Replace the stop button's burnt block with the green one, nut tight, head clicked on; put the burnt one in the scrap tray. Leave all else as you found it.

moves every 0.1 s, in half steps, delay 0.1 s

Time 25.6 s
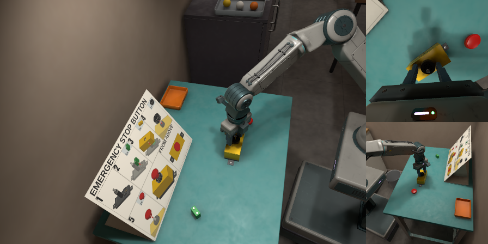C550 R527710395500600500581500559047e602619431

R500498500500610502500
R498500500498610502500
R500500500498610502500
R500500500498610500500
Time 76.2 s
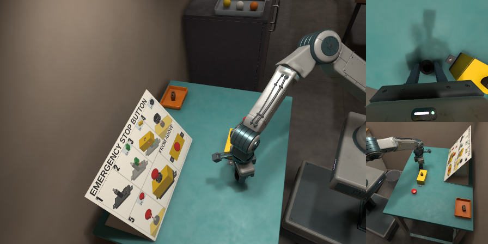C550 R529721363500600500476500597037e589627418

R502396506
R500398530
R500420558
R496458592500498498500
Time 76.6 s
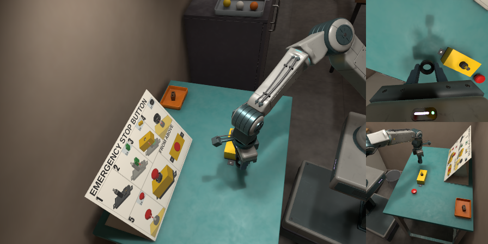C550 R529701367499600500476500597037e595620420

R495490613
R495512619
R496522606502498500500
R496534568
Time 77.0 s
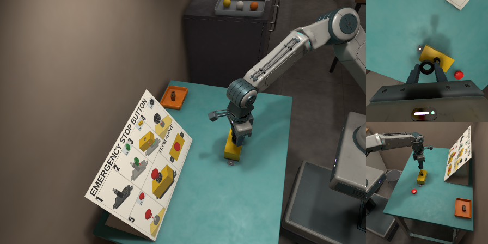C550 R528699389500600500475500597037e602618430

R498540526
R498528502500500500500
hold
R500500502
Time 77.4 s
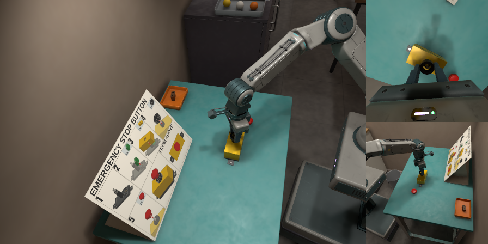C550 R527705395500600500474500597037e602620434

hold
hold
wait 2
R502506498
R502512498
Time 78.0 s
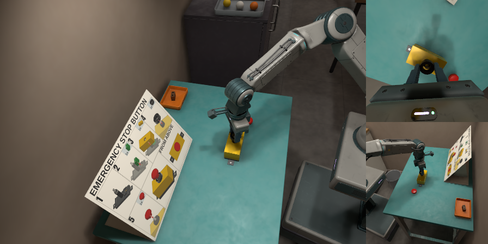C550 R527705395500600500474500597037e602620435

R502518500
R500518500
R500516500
R500516500
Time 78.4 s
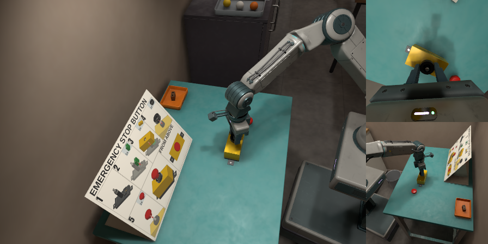C550 R528709395500600500474500597037e602621435

R500510500
hold
hold
R502504500500532500500
R502504500498566500500
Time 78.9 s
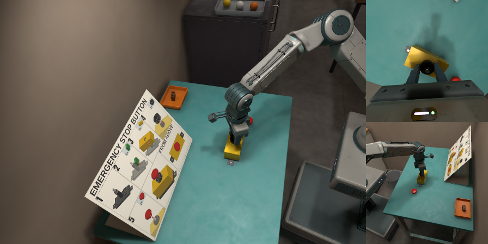C550 R527710395500600500474500597037e601622435

R502504500498592500500
R502504500498606500500
R502504498498614500500
R502504498498616502500
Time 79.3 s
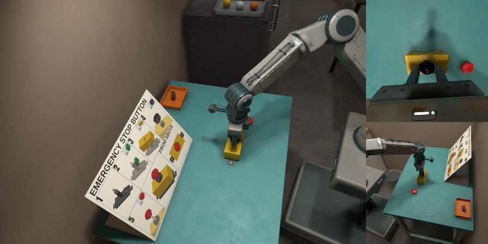C550 R527710395500600500532500595037e602618429

R500504498498616502500
R500504498496616502500e504486472
R500504498496614502500
R500504496496614502500
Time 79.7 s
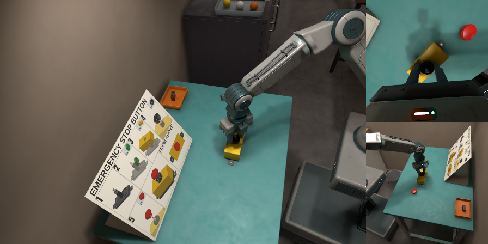C550 R528710396501600501591499541037e603614422

R500502496498616502500
R498502496498616504500
R498502496498616504500
R498502496498614504500
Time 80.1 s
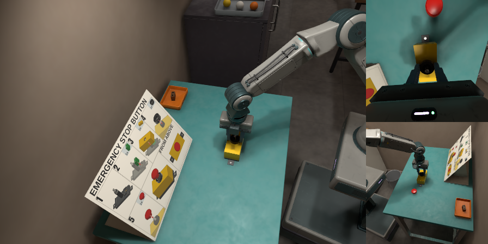C550 R528710396501600500592499461037e604611415

R496502496498614504500
R496502498498616504500
R496502498500616504500
R496502498500616502500
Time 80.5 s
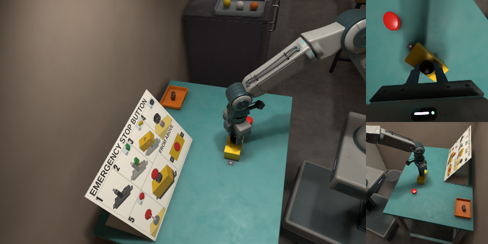C550 R528710396501600500535499406036e604609409

R496502498500616502500
R496502498500614502500
R496502498498614502500
R496502498498616504500
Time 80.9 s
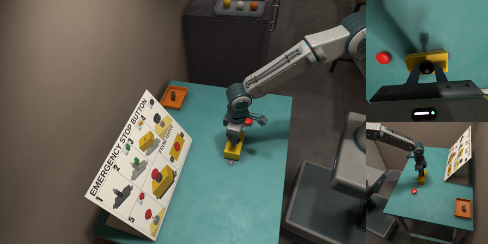C550 R528710395501600500456500410036e604608402

R496502500500616502500
R496502500498616502500
R496502500498616502500
R496504500498614502500
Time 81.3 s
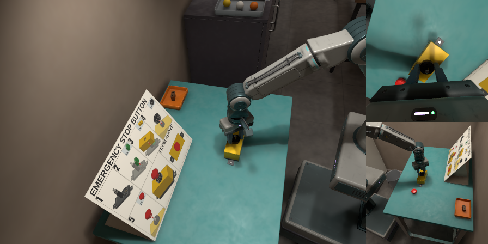C550 R528710395501600500404501471036e604608396

R498504500500614504500
R498504500500616504500
R498504500500616502500
R498504500500614502500
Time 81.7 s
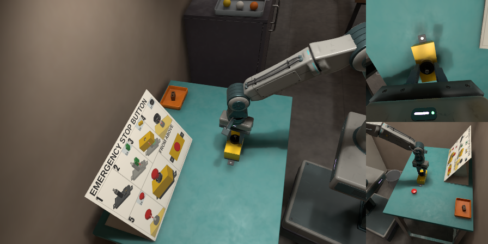C550 R527710395501600500414501551036e604608389

R500504500500614502500
R500504500500612502500
R500504500500592502500
R500504500500568502500e498506472
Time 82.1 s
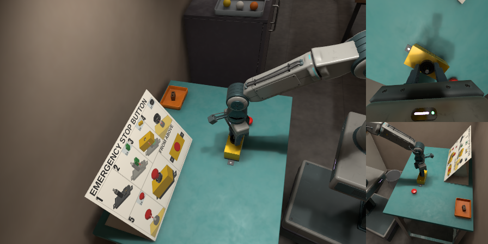C550 R527710396501600500477500597036e604609383

R500504500500538500500
hold
hold
R500504498500500500514
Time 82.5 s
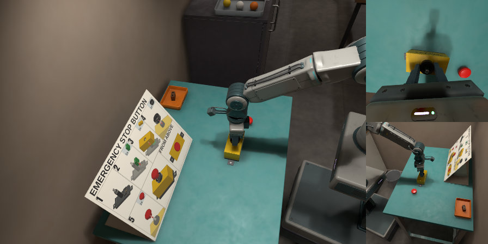C550 R527710396500600500509500600036e603610380

R500504498500500500511
hold
hold
hold
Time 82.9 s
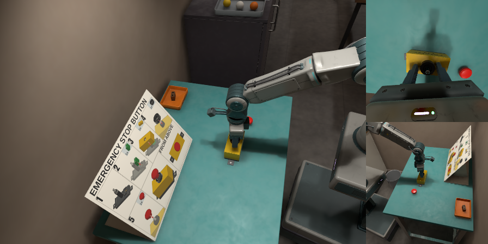C550 R527711396500600500509500600047e603610379

hold
R500500500500468500500e499502490
R500500500500434500500
R500500500500408500500
R500498502502396500500
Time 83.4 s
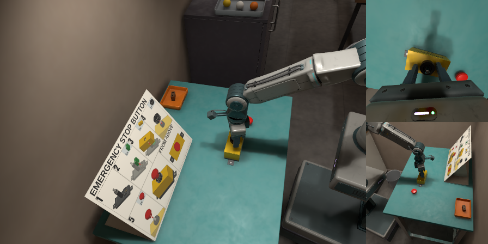C550 R527711395500600500486500599047e603610379

R502498502502388500500
R502500498502386500500
R500500502500386500500
R500498502500386500500
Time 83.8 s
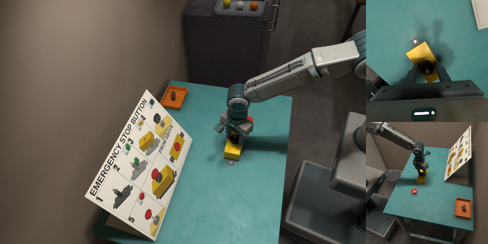C550 R527711395500600501421500561047e604608385

R500498500502386500500
R500498498502386500500
R500500500502386498500
R500500502502386498500
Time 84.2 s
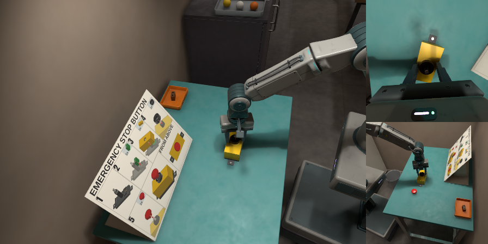C550 R527711395500600500400500494047e604607391

R500500500502386498500
R500500500500388500500
R500500500500388500500
R500500502502386500500
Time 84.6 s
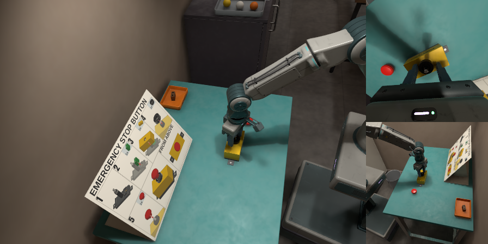C550 R527711395500600500445500417047e604607397

R500498500502386498500
R500500500502386498500
R500500500502386500500
R502500500502386500500
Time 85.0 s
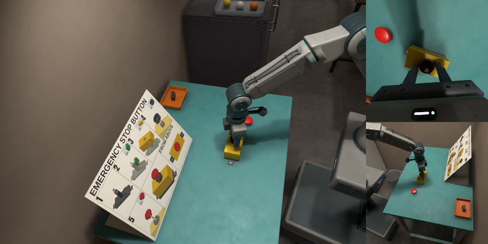C550 R527711395500600500523500403047e604608403

R502498500502388500500
R500500500502388498500
R500500500502386498500
R500500500502386498500
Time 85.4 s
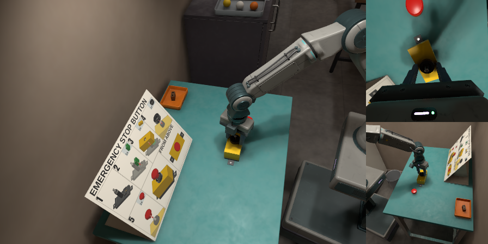C550 R527710395500600500587500450047e604609409

R500500502500386500500
R500500500500386500500
R500500500502386498500
R500500500502388498500
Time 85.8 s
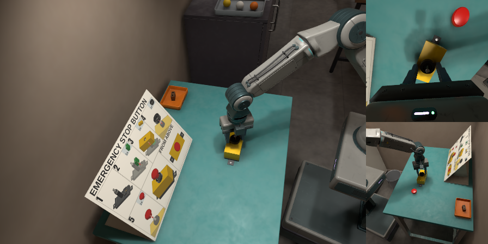C550 R527710395500600500596500530047e604611416

R500500502502388500500
R500500502502386500500e497520544
R500500500502386500500
R500500500500390498500
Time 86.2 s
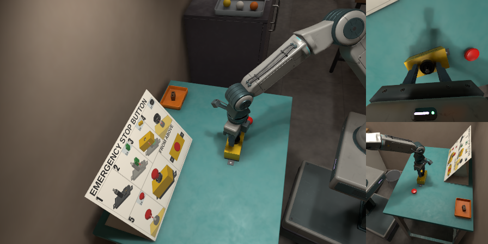C550 R528710395500600500544500590047e603614424

R502500500502410498500
R500500500502434500500e496518526
R500500500500464500500
hold
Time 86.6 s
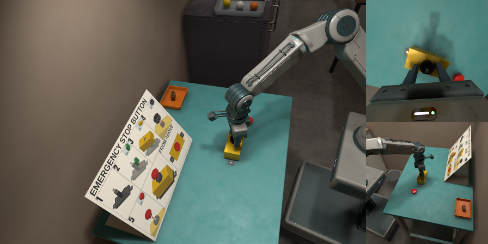C550 R528710395500600501480499598047e602618431

hold
hold
R500500500500500500460
R500500500500500500460
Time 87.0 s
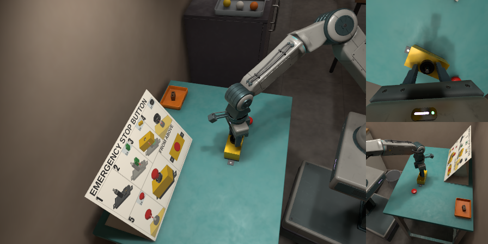C550 R527710395500600500474500597047e602619432

R500500500500500500490
R500500500500500500490
R500500500500500500490
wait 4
R500500500500532500500
R500500500500566500500
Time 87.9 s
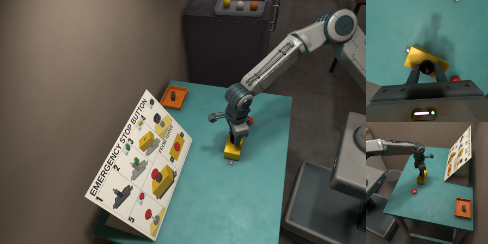C550 R527710395500600500476500597036e602619432

R500500500498592500500
R500500498498606502500
R500500498498612502500
R500500498498614502500
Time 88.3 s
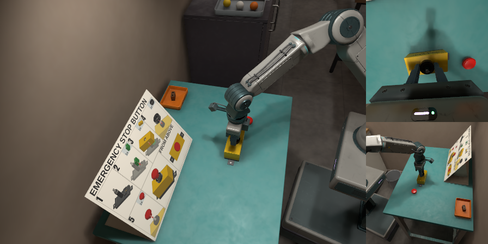C550 R527710395500600501543499590036e602616426

R500500498498614502500
R500500498496614502500
R500500498496612504500
R498500498498612504500
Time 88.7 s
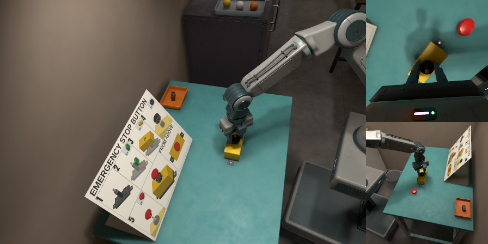C550 R528710396501600500595499531036e603612419

R498500496498614504500
R498500496498614504500
R498500496498614504500
R496500498498614504500
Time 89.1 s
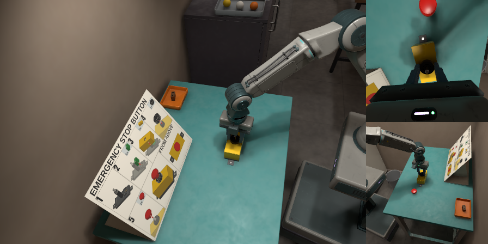C550 R528710396501600500588499452036e604610412

R496500498498614504500
R496500498498614504500
R496500498500614504500
R496500498500614504500
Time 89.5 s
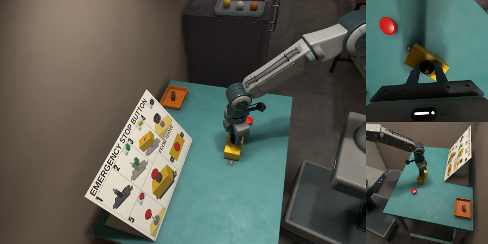C550 R528711396501600500524499403036e604608405

R496502498500614502500
R496502498500614502500
R496502498498612502500
R496502498498612502500
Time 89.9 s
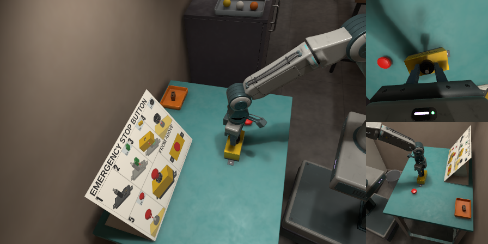C550 R528711395501600500446501416036e604608399

R496502500498614502500
R496502500498614504500
R496502500500614504500
R498502500498614504500
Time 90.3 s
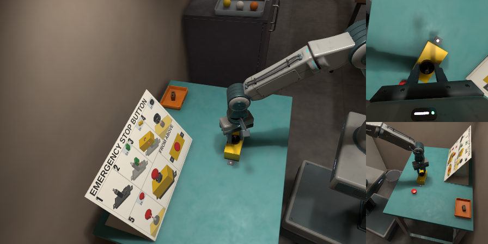C550 R528711395501600500402501482036e604608393

R498502500498614502500
R498502500498614502500
R498502500500614502500
R498504500500614502500
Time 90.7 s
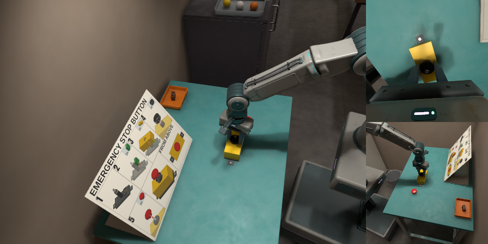C550 R527711396501600500420501559036e604608387

R500504500500614502500
R500504500500610502500
R500504500500590502500
R500504500500566500500
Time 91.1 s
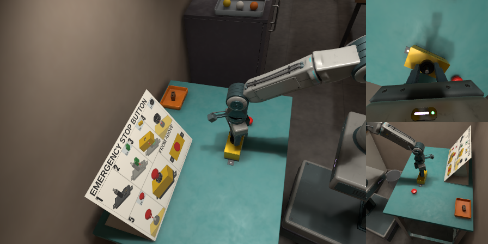C550 R527711396500600500486500599036e603610380

R500504498500536500500e497508480
R500504498500514500500
hold
hold
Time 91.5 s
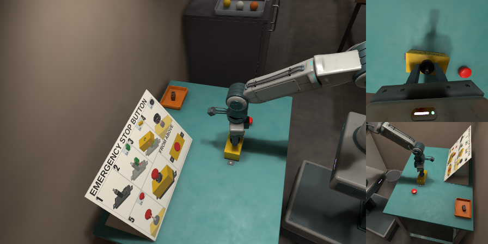C550 R527711396500600500510500600036e603611377

R500504498500498500514
R500504498500498500512
hold
hold
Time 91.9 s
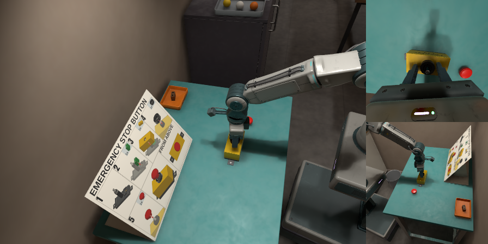C550 R527711395500600500509500600048e603611377

hold
hold
R500500500500468500500
R500500500500434500500
R500498502502408500500
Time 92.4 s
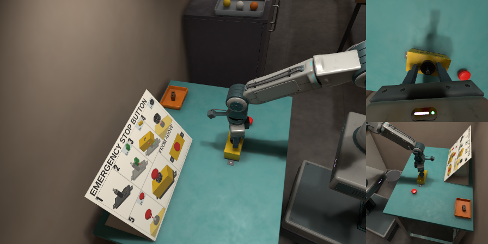C550 R527711395500600500501500600048e603611377

R500498502502394500500
R500498500502388500500
R500500500500386500500
R502500500500386500500
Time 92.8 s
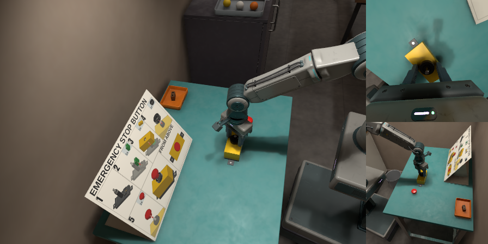C550 R527711395500600500427500569048e604609383

R500498502502386500500
R500498500502386500500
R500500500502386498500
R500500502502388498500
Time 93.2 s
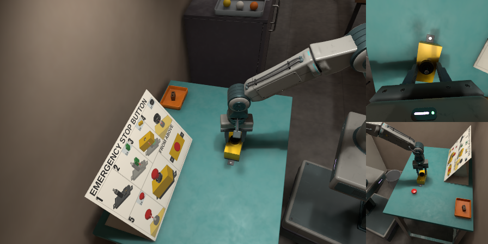C550 R527711395500600500400500493048e604608389

R500500500500388500500
R500498500500386500500
R502500500502386498500
R500500500502386498500
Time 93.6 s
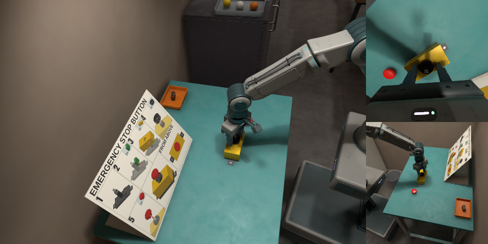C550 R527711395500600500437500423048e604608396

R500500500502386500500
R500500502500386500500
R502500500502388500500
R500500500502388498500
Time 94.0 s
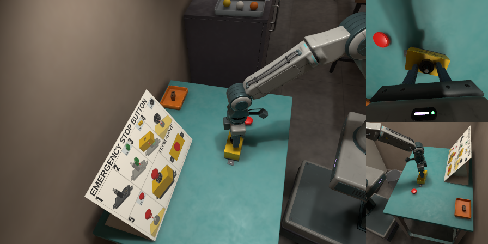C550 R527711395500600500513500401048e604608402

R500498500502386498500
R500498500502386500500
R500500500502386500500
R500500500502386498500
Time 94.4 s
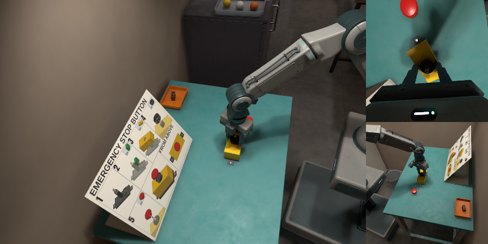C550 R527711395500600500581500442048e604609408

R500500500502388498500
R500500500500388498500
R500500500500386500500
R500502502502386500500
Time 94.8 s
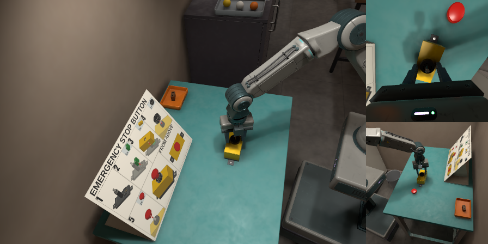C550 R527711395500600500598500519048e604610414

R502500500502386500500
R500498500502386498500e495518542
R500500500502388498500
R500502502502388498500
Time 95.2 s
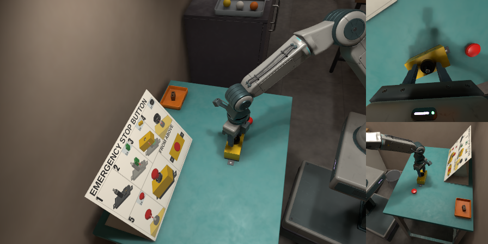C550 R527710395500600500553500585048e603613422

R502500500500390500500
R500500500500408500500
R500500500500434500500
R500500498502464500500
